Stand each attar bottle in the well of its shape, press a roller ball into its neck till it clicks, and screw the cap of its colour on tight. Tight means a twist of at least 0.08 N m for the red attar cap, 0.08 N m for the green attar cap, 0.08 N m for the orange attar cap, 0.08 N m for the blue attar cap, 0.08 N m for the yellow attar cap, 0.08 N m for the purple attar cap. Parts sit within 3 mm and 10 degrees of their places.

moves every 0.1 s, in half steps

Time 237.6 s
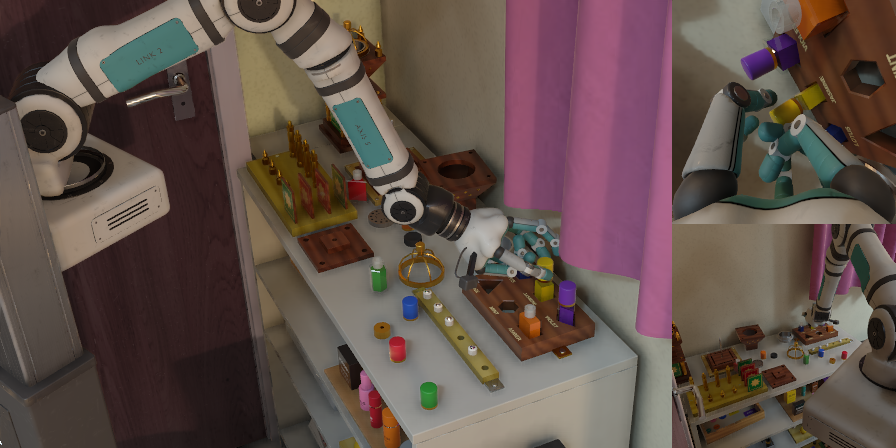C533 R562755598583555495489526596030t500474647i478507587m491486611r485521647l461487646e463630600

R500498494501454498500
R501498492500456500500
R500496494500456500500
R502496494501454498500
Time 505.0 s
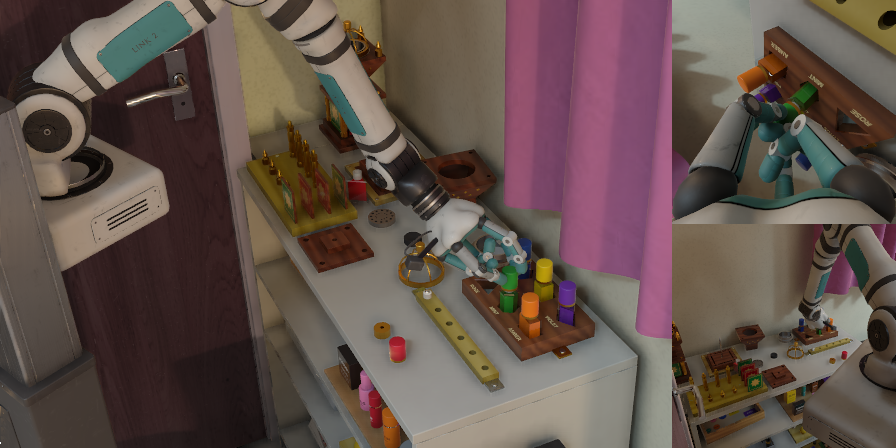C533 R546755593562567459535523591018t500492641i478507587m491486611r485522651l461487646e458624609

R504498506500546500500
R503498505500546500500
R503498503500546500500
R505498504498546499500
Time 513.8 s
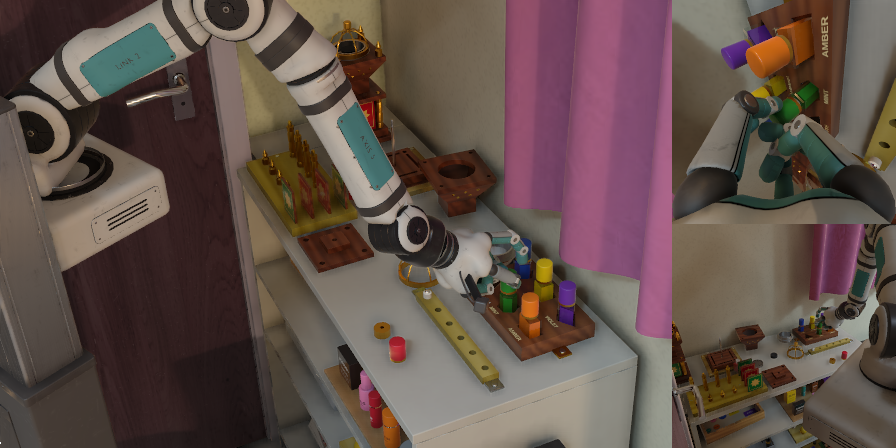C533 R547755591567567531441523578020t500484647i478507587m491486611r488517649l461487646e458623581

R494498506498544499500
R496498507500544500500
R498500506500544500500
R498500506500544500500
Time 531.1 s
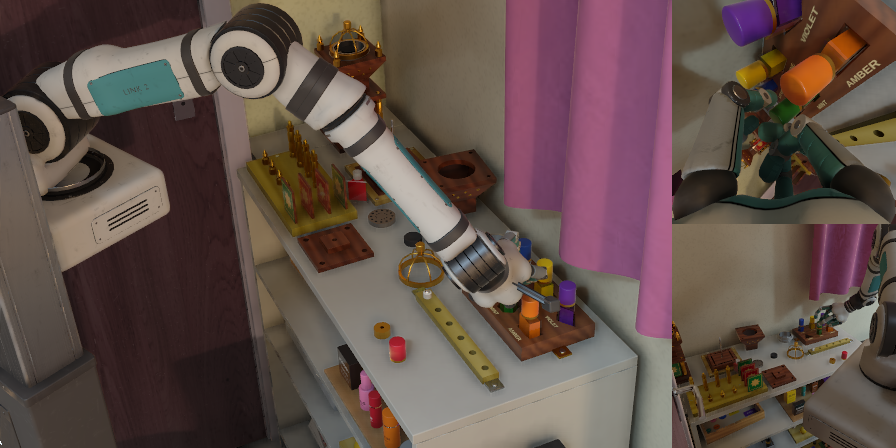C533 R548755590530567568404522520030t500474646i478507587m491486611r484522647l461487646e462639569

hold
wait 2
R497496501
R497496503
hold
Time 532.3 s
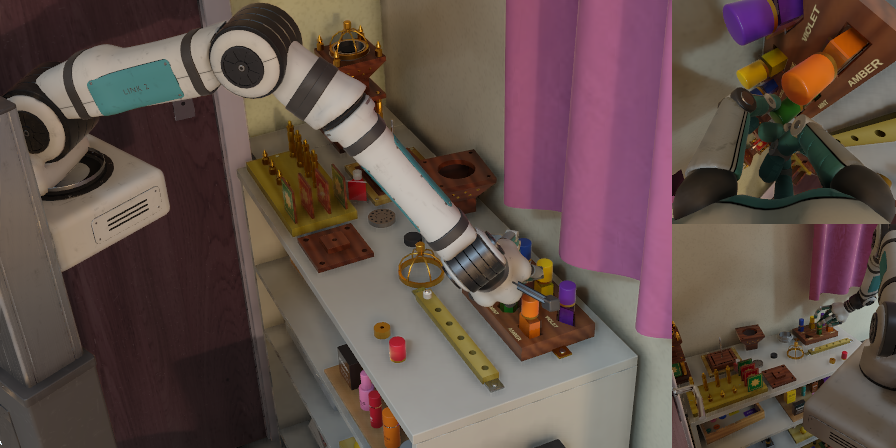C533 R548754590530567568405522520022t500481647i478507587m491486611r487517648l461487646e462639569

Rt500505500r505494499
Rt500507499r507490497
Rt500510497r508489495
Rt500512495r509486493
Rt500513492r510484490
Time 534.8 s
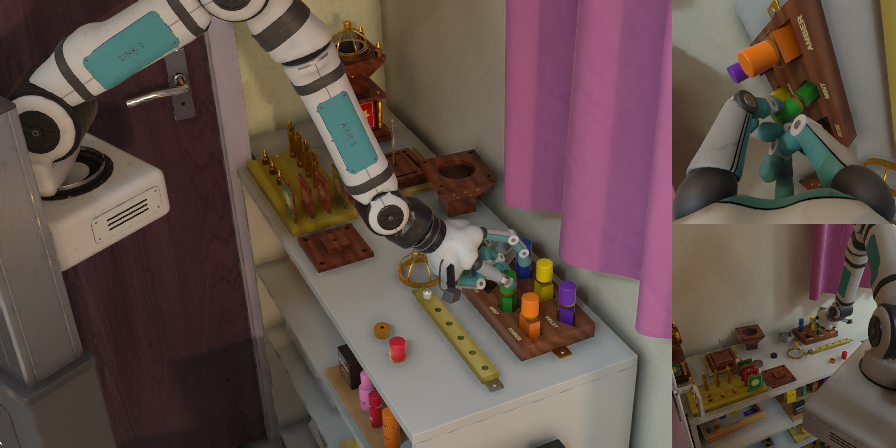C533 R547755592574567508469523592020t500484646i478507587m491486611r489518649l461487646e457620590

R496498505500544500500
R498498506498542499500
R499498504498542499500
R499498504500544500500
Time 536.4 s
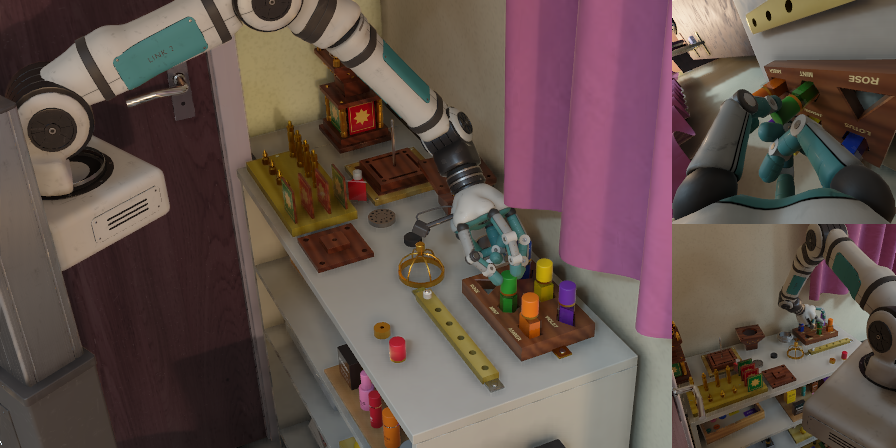C533 R548754595526567431581523554019t500482647i478507587m491486611r493517647l461487646e463639618

R504500499504546501500
R503500499504542501500
R501500496504534501500
R500500494502522501500
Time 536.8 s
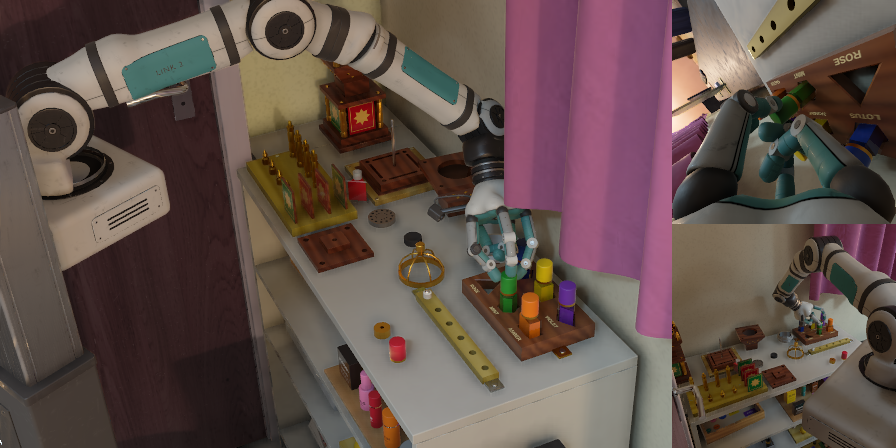C533 R548755596505570428593523528018t500483646i478507587m491486611r494516646l461487646e466650619

R498500493500510500500
hold
hold
Rt500487500r495507500
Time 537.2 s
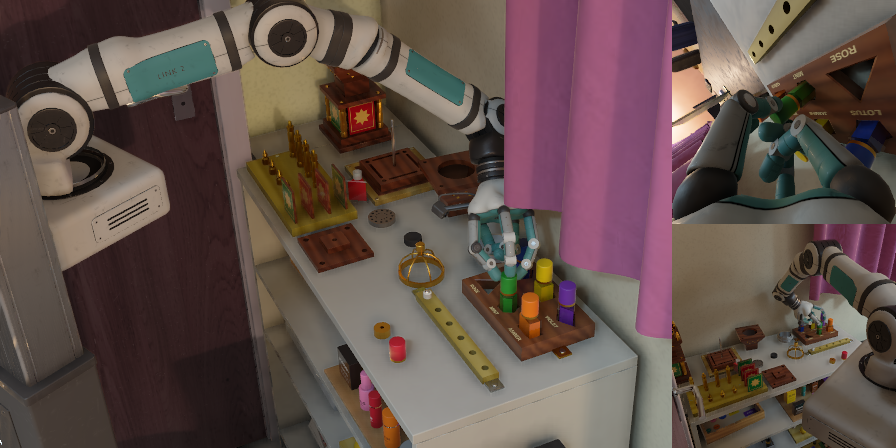C533 R548755596502570428594523525018t500483646i478507587m491486611r494516646l461487646e467652618

Rt500486498
Rt500487497r495507499
Rt500495500r494507499
Rt500502502r495504500
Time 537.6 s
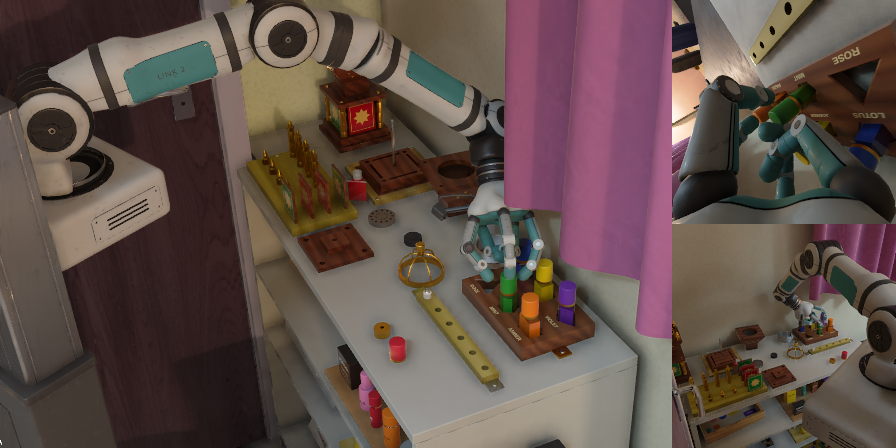C533 R548755595501570428594523524033t500470644i478507587m491486611r488524645l461487646e467652618

Rr496500502
Rt500503502r498497502
hold
hold
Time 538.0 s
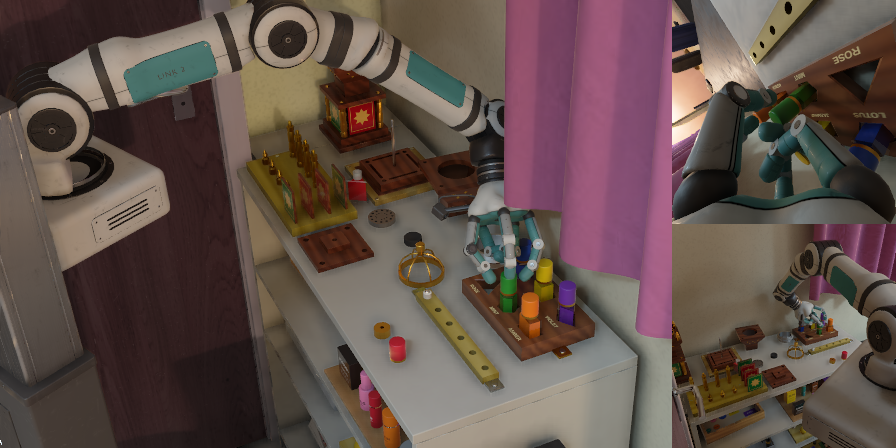C533 R548755595501570428594523524031t500473647i478507587m491486611r485522647l461487646e467652618

Rr500499500
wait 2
R496498499500490500500
R494498498498478499500
R492496497497464497500
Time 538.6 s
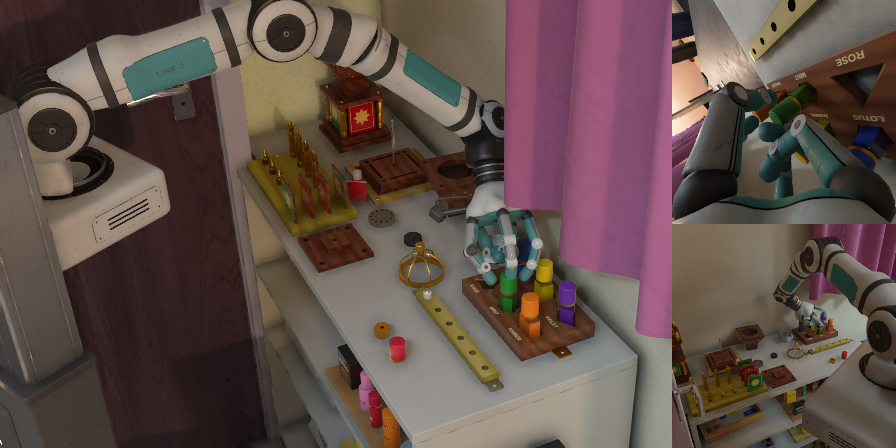C533 R548755595507569428592523531031t500473647i478507587m491486611r485522647l461487646e466649618

R491496497497454497500
R489496494496450499500
R491496495494450498500
R491496495497448497500
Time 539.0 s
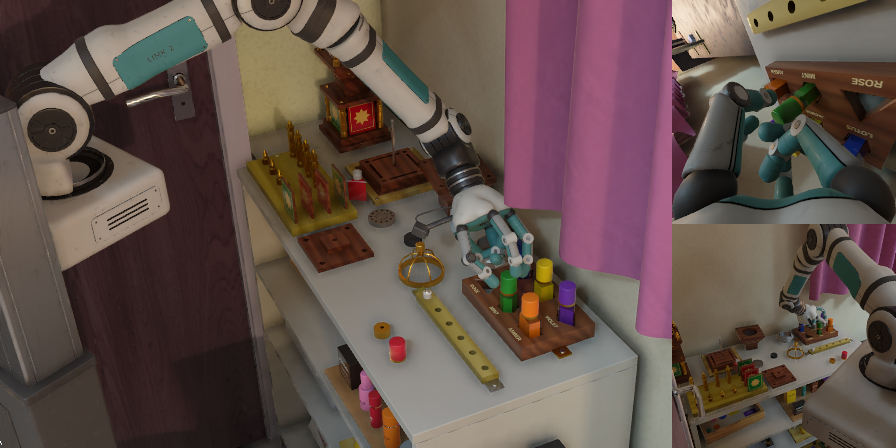C533 R547754594533566433576523561030t500473647i478507587m491486611r485522647l461487646e462636618

R491498495499448497500
R492498493499448497500
R494498492501448498500
R496498494500450500500
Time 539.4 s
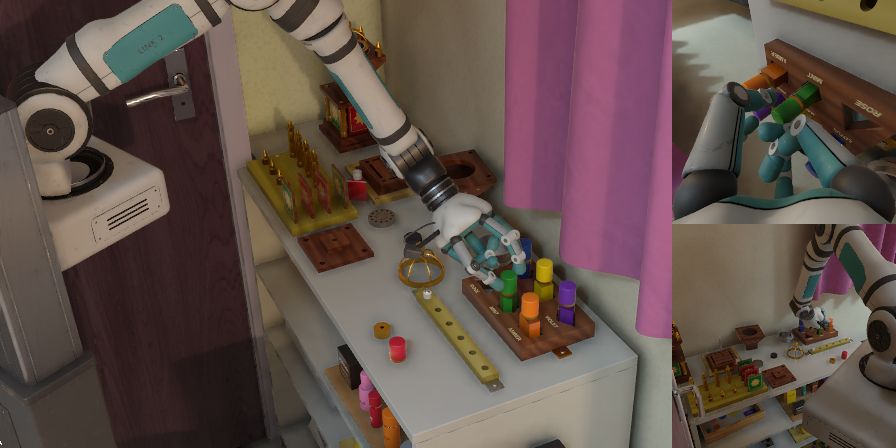C533 R547754593558565451547523585030t500473647i478507587m491486611r485522647l461487646e459626612

R496498492500452500500
R496498492500454500500
R496496492500456500500
R497498495500456500500
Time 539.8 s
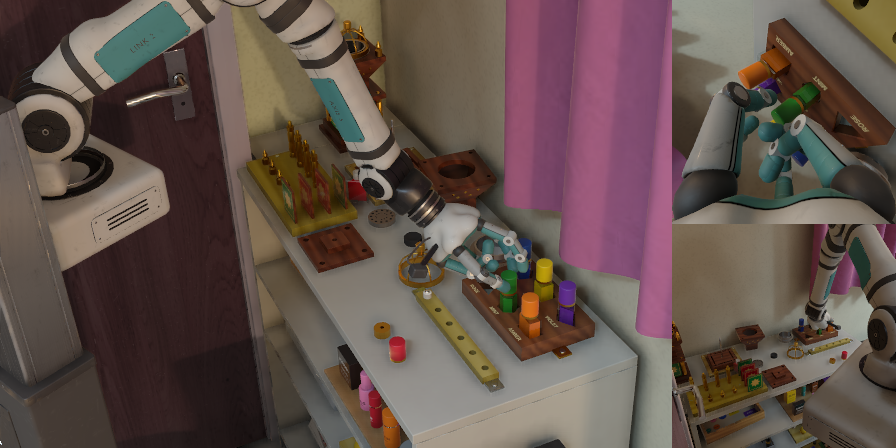C533 R546754592570566473516523596030t500473647i478507587m491486611r485522647l461487646e458622604

R497498495501456498500
R498498493501458498500
R499498496500464500500
R499498497500472500500
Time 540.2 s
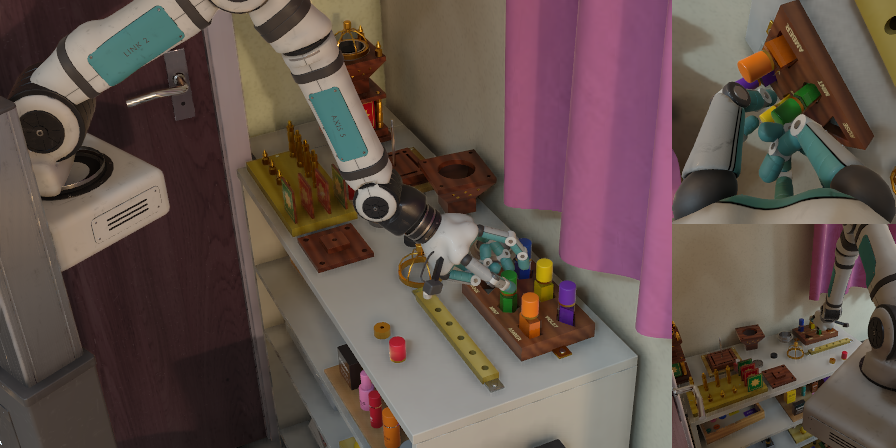C533 R547755592575566494487523596030t500473647i478507587m491486611r485522647l461487646e458621595

R498498499500482500500
hold
hold
hold
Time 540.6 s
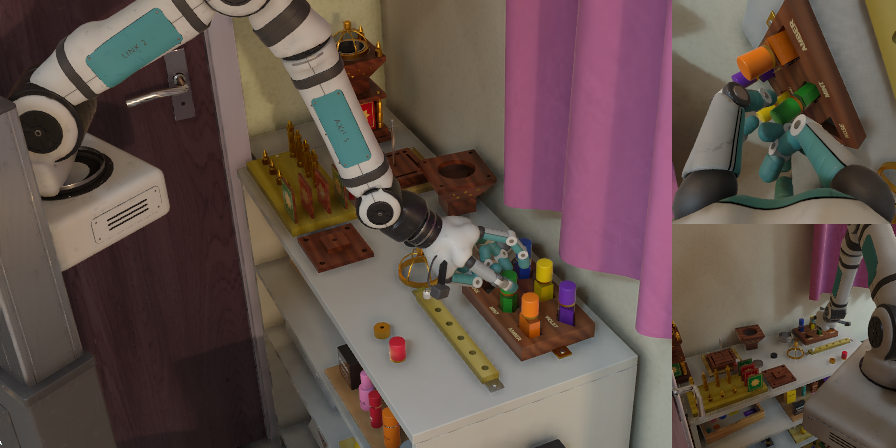C533 R547755592575566500479523595030t500473647i478507587m491486611r485522647l461487646e458621593

Rt500510500r505492500
hold
Rr505493500
Rt500505499r506492498
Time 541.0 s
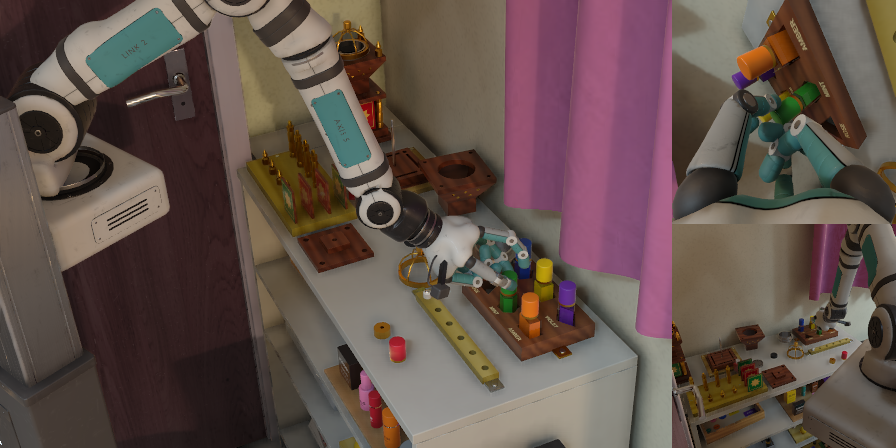C533 R547755592576566500479523595022t500481648i478507587m491486611r488517648l461487646e458621593

Rt500507498r507489497
Rt500510496r507488495
Rt500512494r509485493
Rt500514491r509484490
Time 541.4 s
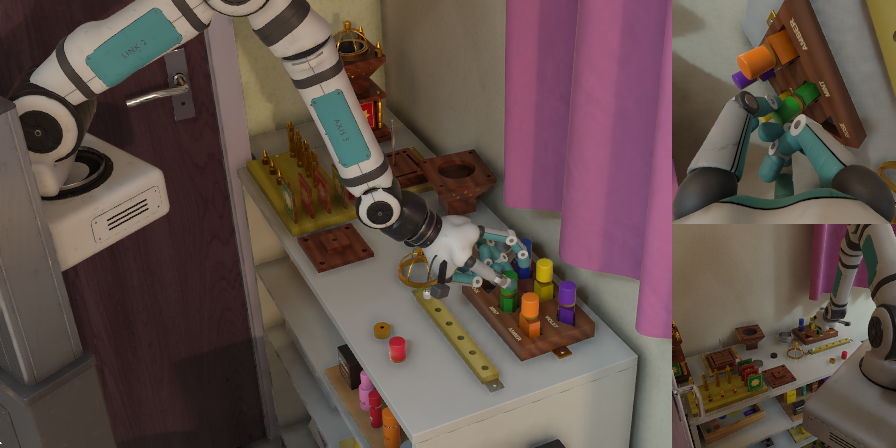C533 R547754592576566500479523595020t500482648i478507587m491486611r489517649l461487646e458620593

Rt500516489
Rt500516488r507483491
hold
hold
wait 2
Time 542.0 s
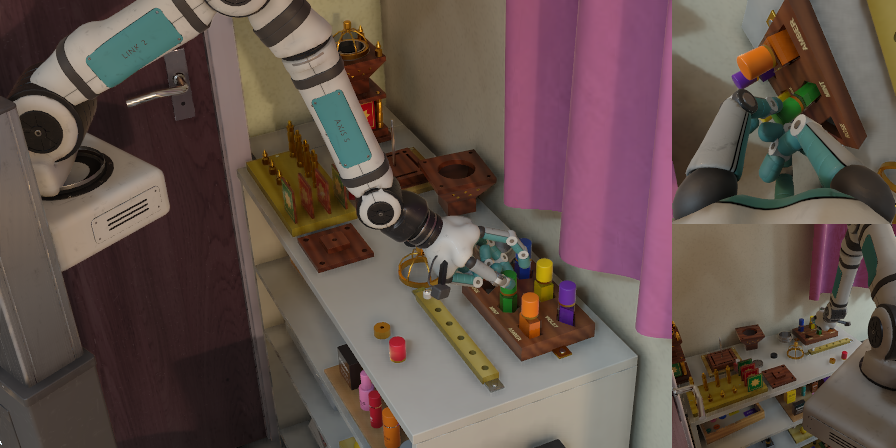C533 R547755592576566501479523595020t500484645i478507587m491486611r489518649l461487646e458621593

R496496499500508500500
R496496501500516500500
R497498503500528500500
R496498505500536500500
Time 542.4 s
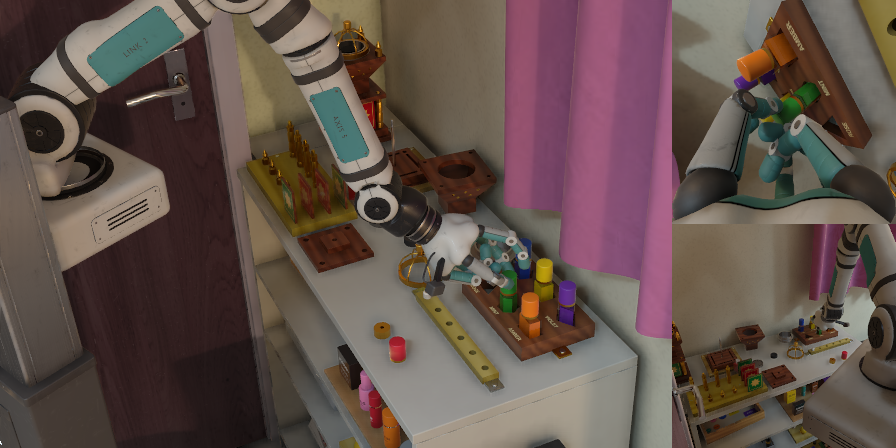C533 R547754592575566493490523597019t500484645i478507587m491486611r490518649l461487646e458620596

R496498507498538499500
R498498506498538499500
R499498504500532500500
R501498503500522500500
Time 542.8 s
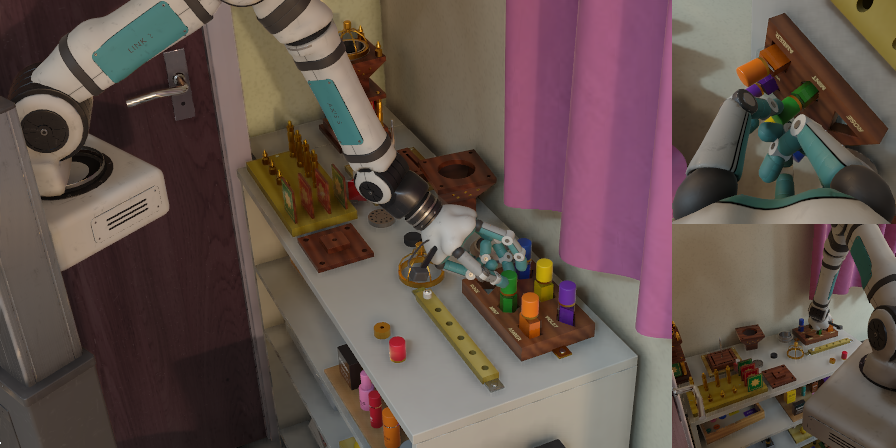C533 R546754593571566473515523596018t500485644i478507587m491486611r490518649l461487646e458622604

R503498499498512499500
hold
hold
Rt500492500r497504500
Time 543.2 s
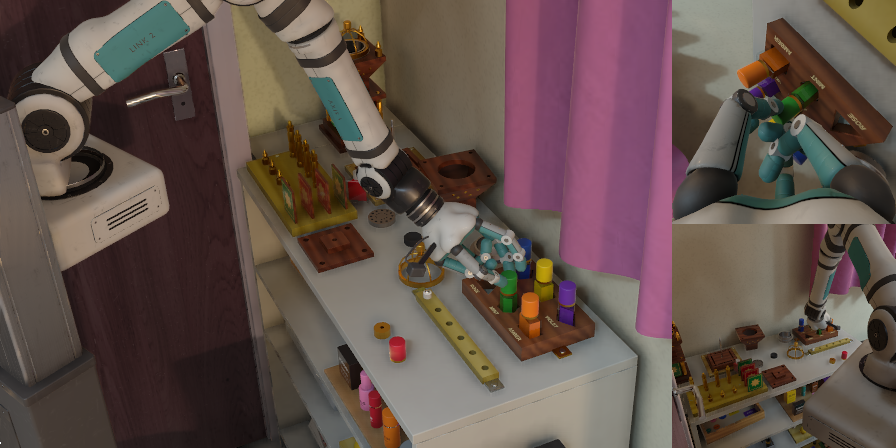C533 R546754593569565470520523595018t500485644i478507587m491486611r491518649l461487646e458622606

Rt500485499r495507500
Rt500487497r494508500
Rt500491500r494508501
Rt500499502r498500499
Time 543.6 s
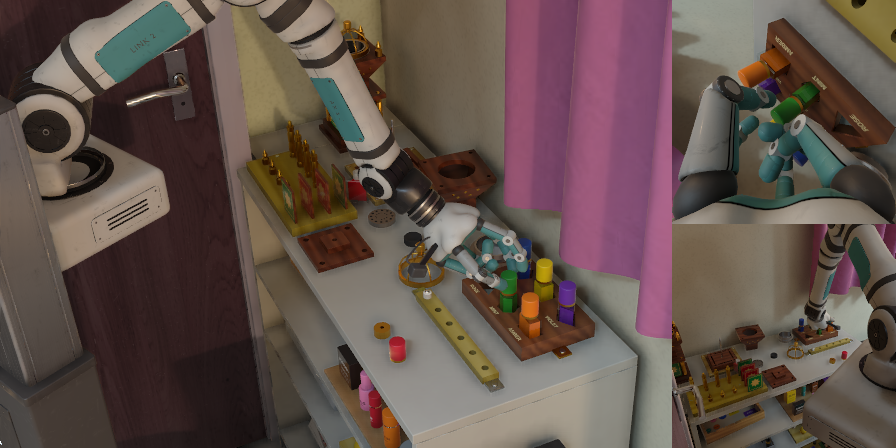C533 R546755593569565469520524595034t500472642i478507587m491486611r485525649l461487646e458622606

Rt500502504r500497499
Rt500503503r500496498
Rr500497499
Rr500498499
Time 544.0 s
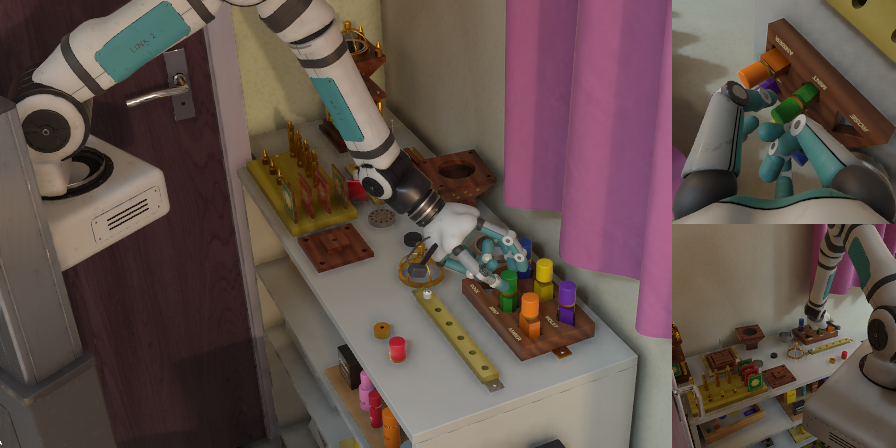C533 R546754593569565469520524595030t500474646i478507587m491486611r485522647l461487646e458622606

hold
hold
R484498503502494501500
R471498511502484501500
R457496522499470502500
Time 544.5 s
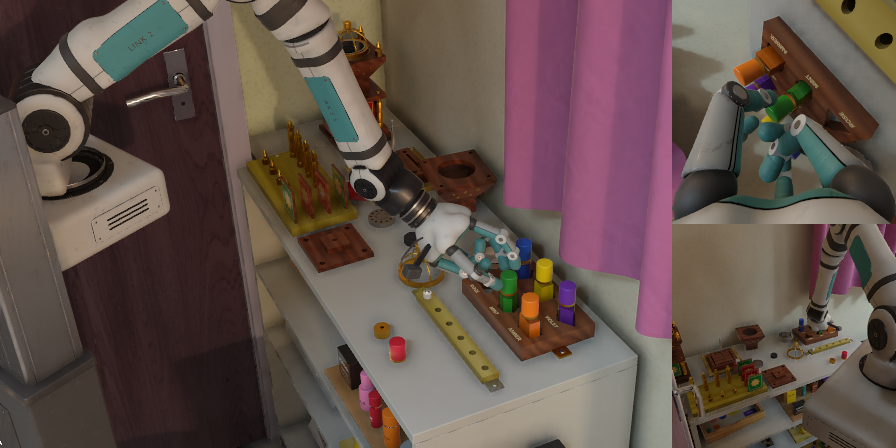C533 R543754595571566475512523597030t500474646i478507587m491486611r485521647l461487646e457621605

R446496535499458502500
R446494547501448503500
R453496554501442504500
R460496556501440504500
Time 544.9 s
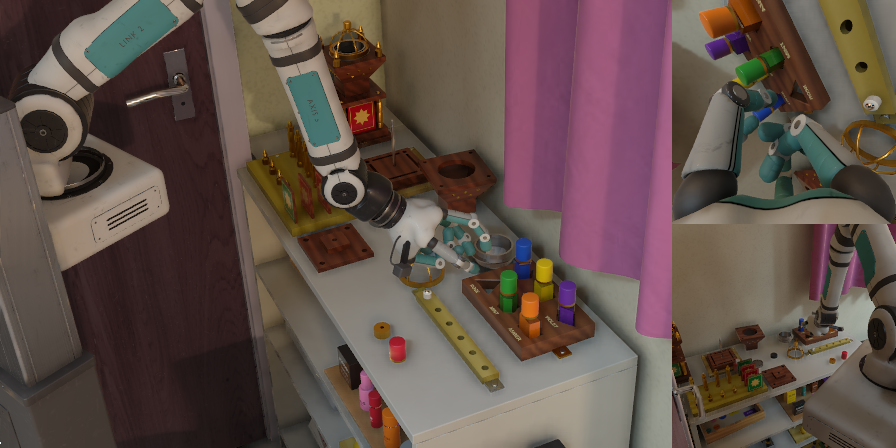C533 R532754606573568504474523594030t500474646i478507587m491486611r485521647l461487646e454615602

R463496559501440504500
R468494559501440504500
R470496559499440504500
R472496560499440502500
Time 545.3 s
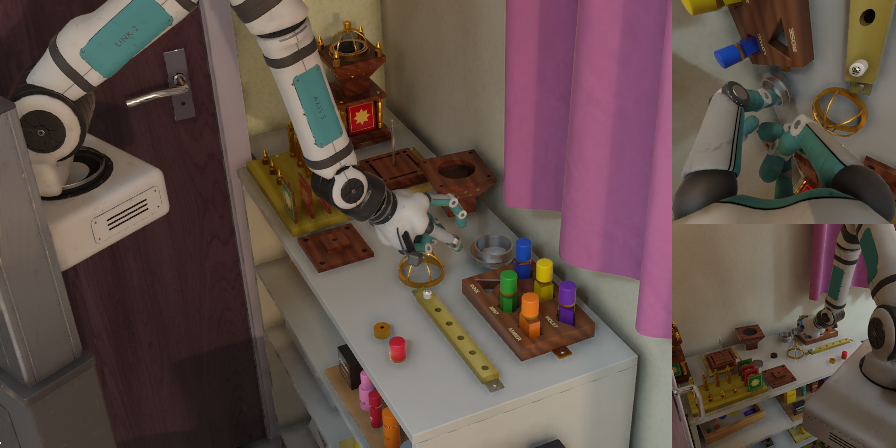C533 R525753620563570533436523573030t500474646i478507587m491486611r485521647l461487646e452613598

R473494561499440502500
R473494563499440504500
R473496563499440504500
R473496563497440501500
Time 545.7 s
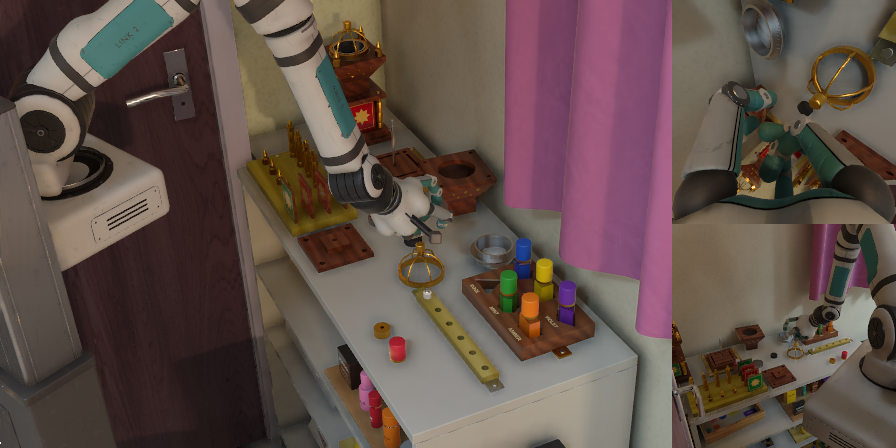C533 R518753634541572556410522538030t500474646i478507587m491486611r485521647l461487646e453614598

R475496563497440501500
R475494563497440501500
R473494563497440501500
R473494563497440501500
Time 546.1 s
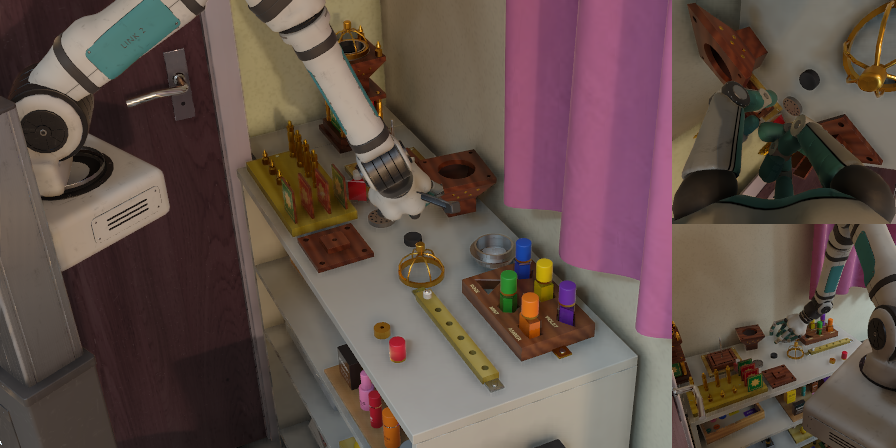C533 R512752649513574566402522495030t500474646i478507587m491486611r485521647l461487646e454616601

R473496563497442501500
R472496565496442499500
R472496566496440499500
R472494565498440499500
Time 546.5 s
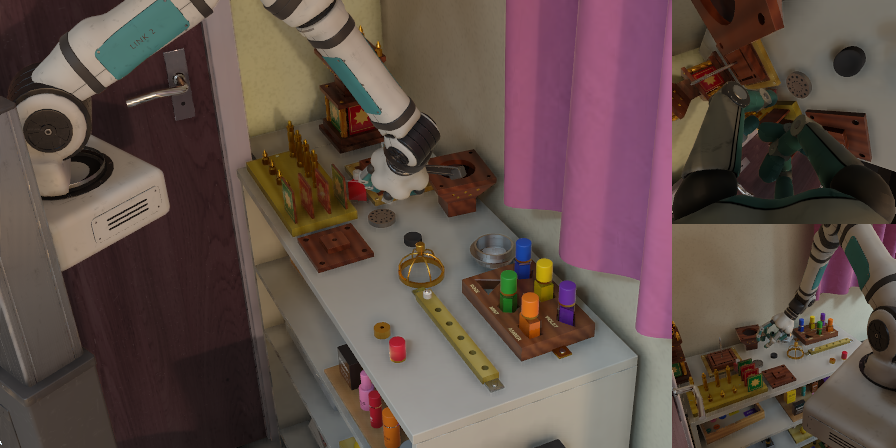C533 R506752663484576563414521453030t500474646i478507587m491486611r485521647l461487646e457621609

R472496565498442499500
R472496565497442497500
R472496566497442497500
R472494566498442499500
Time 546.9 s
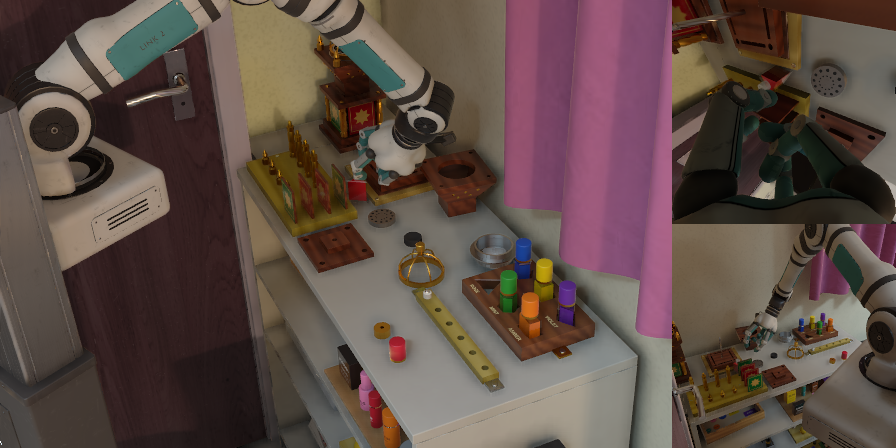C533 R499751677460578549443521420030t500474646i478507587m491486611r485521647l461487646e458628621

R472494566499442497500
R473496563499446497500
R475496555499452497500
R480496540501466498500
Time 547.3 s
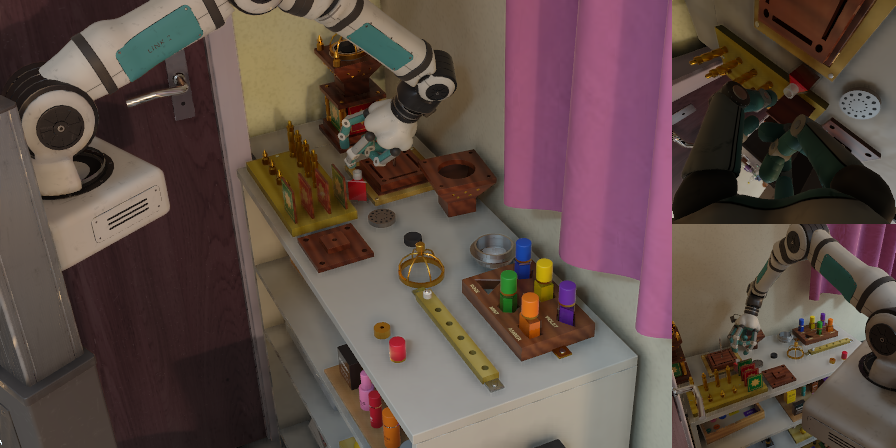C533 R493751689446579529478520405030t500474646i478507587m491486611r485521647l461487646e457637633

R488496523501480498500
R493498508500490500500
hold
hold
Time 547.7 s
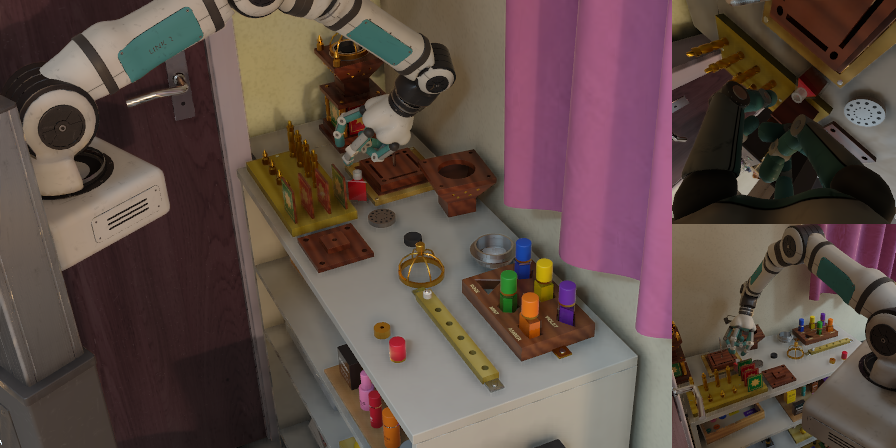C533 R492751691444579525484520403030t500474646i478507587m491486611r485521647l461487646e456639636

hold
hold
hold
R501498498
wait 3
R499502497
R501510498
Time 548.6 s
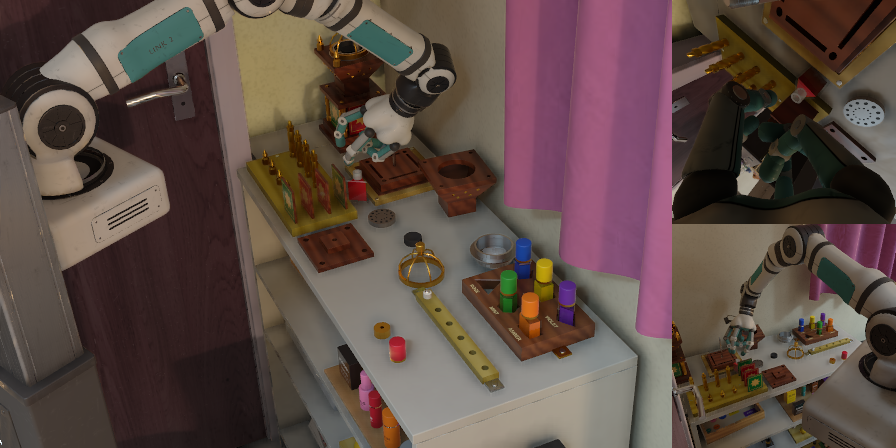C533 R493751691444579525484520403030t500474646i478507587m491486611r485521647l461487646e456640636

R500520500502500501500
R500528500
R498532499
R499530497
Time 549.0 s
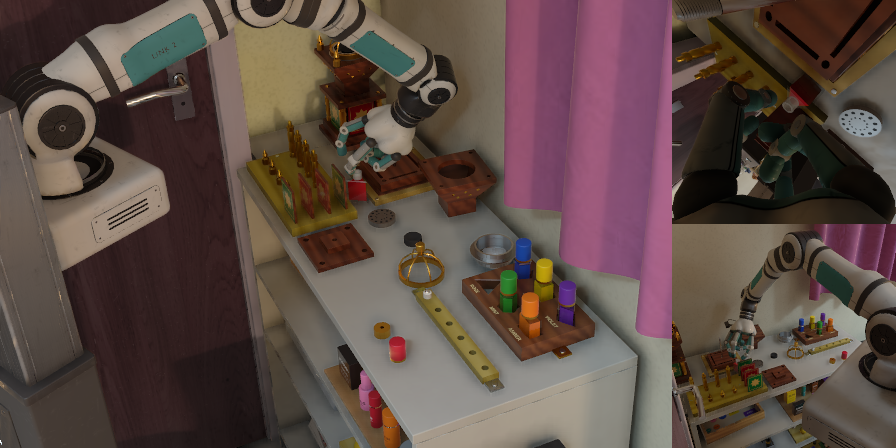C533 R493757691444579526484521403030t500474646i478507587m491486611r485521647l461487646e458644636

R499522497
R499512497
R498504499
R498500499
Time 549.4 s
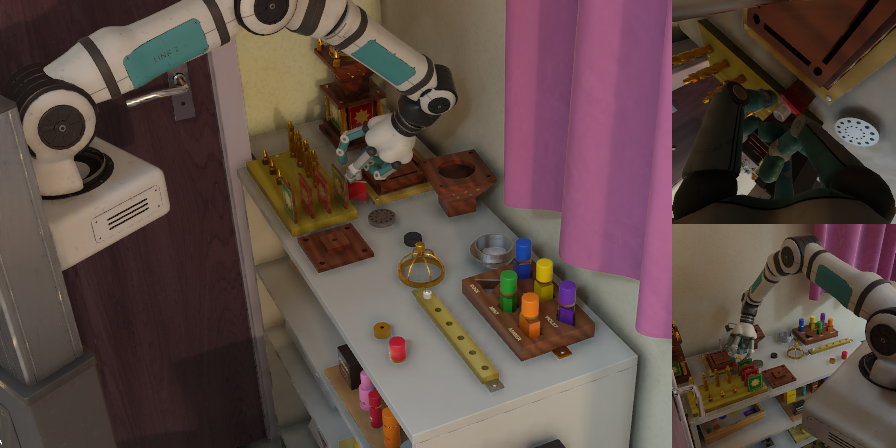C533 R493760691444579526484521403030t500474646i478507587m491486611r485521647l461487646e458647637

hold
hold
Rt500509501r504494500
hold
Rt500510500
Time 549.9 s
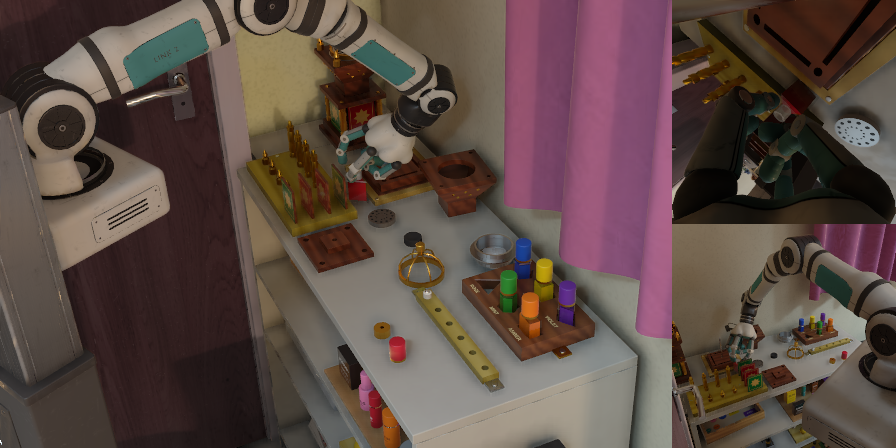C533 R493760691444579526484521403023t500480647i478507587m491486611r487518647l461487646e458647637

Rr504494499
hold
hold
Rt500502499r503496499
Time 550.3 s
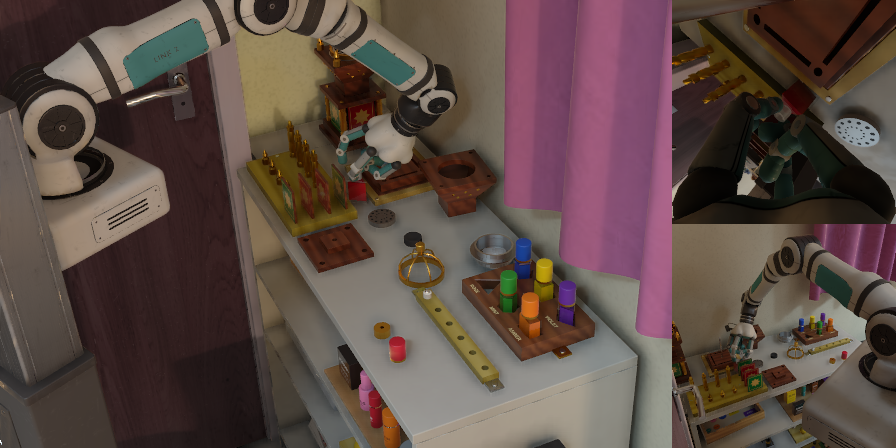C533 R493760691444579526484521403017t500485647i478507587m491486611r490514647l461487646e458647637

Rt500504499r504494499
Rt500505498
Rt500507497r504493498
Rt500507496r505492496
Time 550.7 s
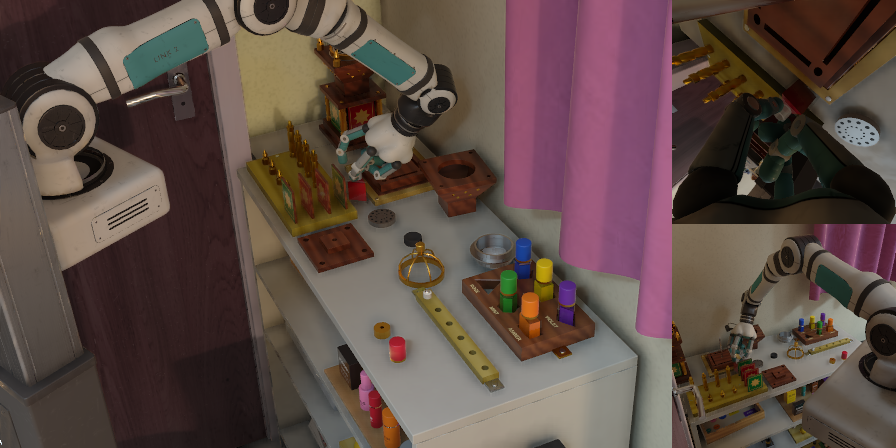C533 R493760691444579526484521403015t500485647i478507587m491486611r491513648l461487646e458647637

Rt500508495r505492495
hold
hold
hold
